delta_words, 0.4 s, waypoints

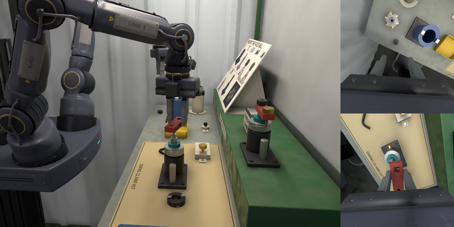R 21 259 732, 1 100 0, 92 -1 -38, 28. L -48 235 1341, 0 100 0, 30 0 -95, 53. Base. Camera 442, 0 31 95, 100 0 0

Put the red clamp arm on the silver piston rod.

R left 10 down 10 away 6 ccw 17 close 28 L right 0 tipaway 0 B500500500
